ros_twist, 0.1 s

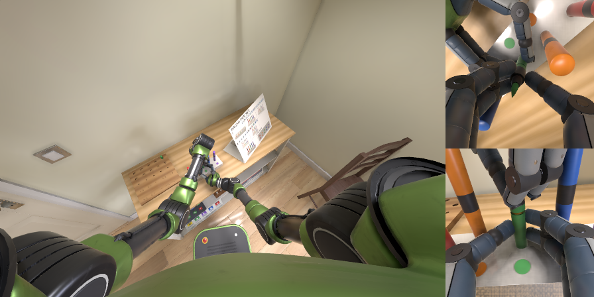R 542 48 65, 88 46 -11, 46 -89 0, 8, tips 0 -13 144, 12 12 146, -12 12 146. L 549 53 112, -4 -10 -99, 41 90 -11, 9, tips 0 14 145, 12 -12 147, -12 -11 147. Base. Camera 103 -11 939, 53 -8 -84, -15 -99 0

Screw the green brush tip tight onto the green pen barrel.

right_twist: {linear: {x: 0.000, y: 0.000, z: 0.000}, angular: {x: 0.00, y: 0.00, z: 0.00}}
right_gripper: {position: 0.000}
right_thumb: {thumb_x: 0.000, thumb_y: 0.000, thumb_z: 0.000}
right_index: {index_x: 0.000, index_y: 0.000, index_z: 0.000}
right_middle: {middle_x: 0.000, middle_y: 0.000, middle_z: 0.000}
left_twist: {linear: {x: 0.000, y: 0.000, z: 0.000}, angular: {x: -0.01, y: 0.00, z: -0.31}}
left_gripper: {position: 0.000}
left_thumb: {thumb_x: 0.000, thumb_y: -0.033, thumb_z: -0.006}
left_index: {index_x: 0.000, index_y: 0.025, index_z: -0.005}
left_middle: {middle_x: 0.000, middle_y: 0.025, middle_z: -0.006}
cmd_vel: {linear: {x: 0.000, y: 0.000}, angular: {z: 0.00}}
